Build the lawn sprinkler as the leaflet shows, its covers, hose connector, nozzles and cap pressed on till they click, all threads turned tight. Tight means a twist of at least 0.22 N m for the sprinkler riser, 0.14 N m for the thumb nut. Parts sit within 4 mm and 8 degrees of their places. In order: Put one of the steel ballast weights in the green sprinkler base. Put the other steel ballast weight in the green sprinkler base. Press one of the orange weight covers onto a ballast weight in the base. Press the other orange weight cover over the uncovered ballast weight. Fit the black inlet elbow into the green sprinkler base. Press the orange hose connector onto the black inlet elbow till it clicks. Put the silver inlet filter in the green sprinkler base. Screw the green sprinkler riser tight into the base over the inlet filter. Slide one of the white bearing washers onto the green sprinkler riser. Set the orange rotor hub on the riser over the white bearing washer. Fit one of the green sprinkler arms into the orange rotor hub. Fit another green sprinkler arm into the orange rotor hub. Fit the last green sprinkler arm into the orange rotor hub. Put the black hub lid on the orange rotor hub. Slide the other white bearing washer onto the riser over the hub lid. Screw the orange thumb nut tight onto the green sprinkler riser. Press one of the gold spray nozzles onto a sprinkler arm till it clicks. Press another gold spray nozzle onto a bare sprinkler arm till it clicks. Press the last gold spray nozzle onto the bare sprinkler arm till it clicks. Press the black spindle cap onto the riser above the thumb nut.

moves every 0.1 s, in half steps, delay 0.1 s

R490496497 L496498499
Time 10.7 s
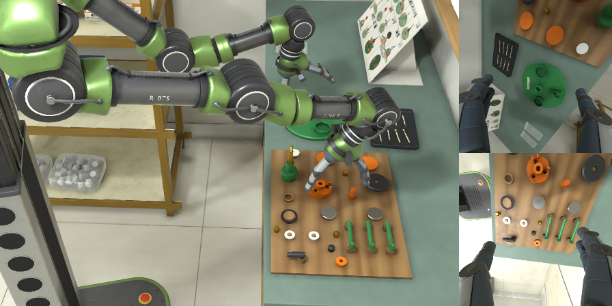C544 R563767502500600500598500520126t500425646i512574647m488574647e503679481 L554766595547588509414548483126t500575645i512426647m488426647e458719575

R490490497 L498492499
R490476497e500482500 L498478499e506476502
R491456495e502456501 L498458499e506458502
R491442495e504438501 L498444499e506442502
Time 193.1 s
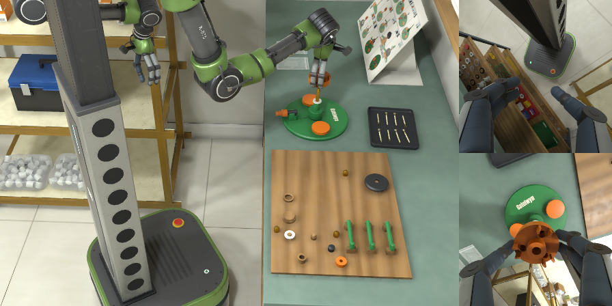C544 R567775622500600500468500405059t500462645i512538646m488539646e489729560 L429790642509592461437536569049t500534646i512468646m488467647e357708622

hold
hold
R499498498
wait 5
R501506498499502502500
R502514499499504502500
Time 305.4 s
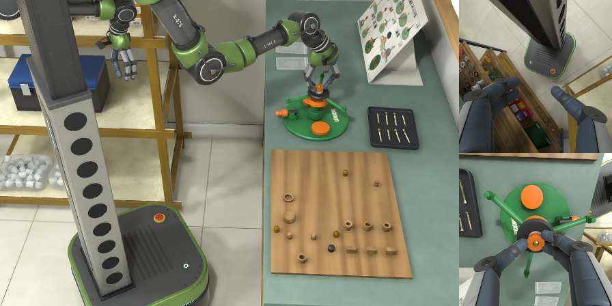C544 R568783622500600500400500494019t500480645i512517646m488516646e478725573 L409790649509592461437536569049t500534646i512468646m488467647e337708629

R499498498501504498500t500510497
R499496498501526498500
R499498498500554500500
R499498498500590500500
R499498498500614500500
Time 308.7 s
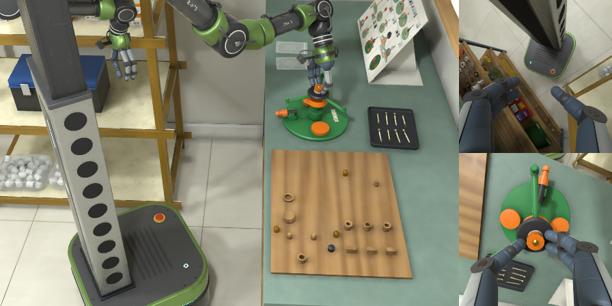C544 R568783622499600501456499590030t500476645i512523647m488523647e493713587 L409790649509592461437536569049t500534646i512468646m488467647e337708629

R499498498501362498500
R499498498501364498500
R499498498501376498500
R501498498501394496500t500504500i500496500m500496500
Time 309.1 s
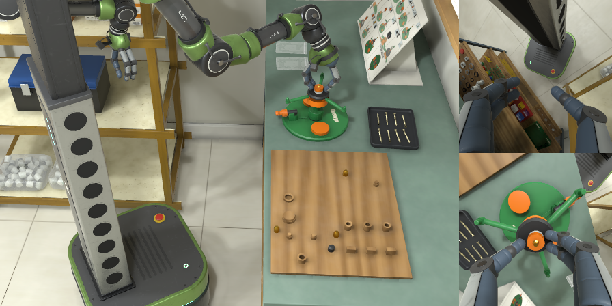C544 R568783622498600500406499533032t500475645i512524647m488524647e482722579 L409790649509592461437536569049t500534646i512468646m488467647e337708629

R501498498501428496500i500495500m500495500
Rt500505500i500495500m500495500
Rt500505500i500495500m500495500
Rt500504500i500495500m500495500
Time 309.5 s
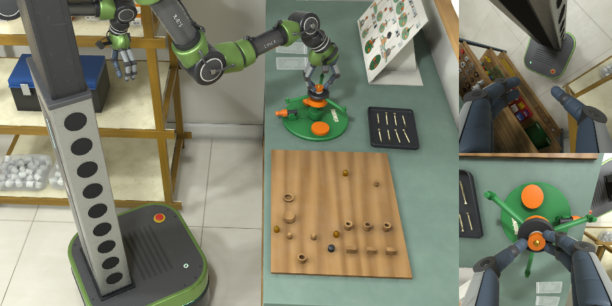C544 R568783622500600500400500494023t500479645i512519647m488519647e478725573 L409790649509592461437536569049t500534646i512468646m488467647e337708629

Rt500505500i500499500m500498500
Rt500503499i500497499m500497499
Rt500507497i500494497m500494497
R499500498500504500500t500510495i500490496m500491496
R499500498500526500500i500491497m500492497
R499498498500554500500
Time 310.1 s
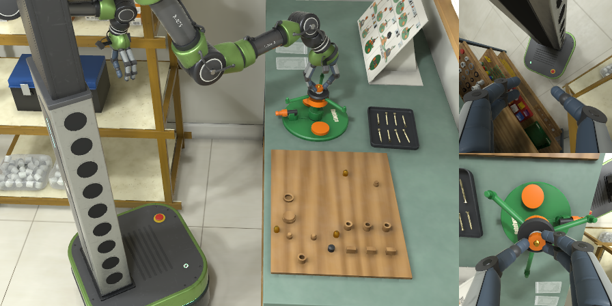C544 R568783622500600500400500494018t500482645i512517646m488517646e478725573 L409790649509592461437536569049t500534646i512468646m488467647e337708629

R499498498500590500500m500492498
R497498497500616500500t500509497
R497498497498632499500
R499498498498638499500
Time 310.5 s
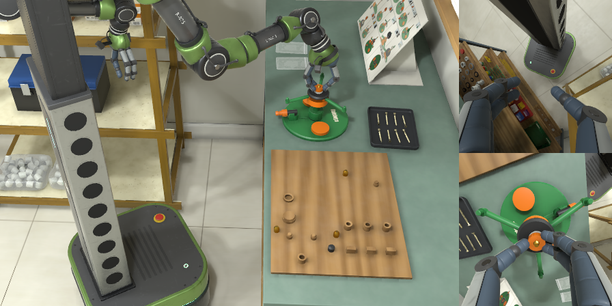C544 R568783621499600501406499534017t500482644i512517646m488517646e481723577 L409790649509592461437536569049t500534646i512468646m488467647e337708629

R498498499498638499500
R498498499498638499500
R496498499498638499500
R498498499498640499500
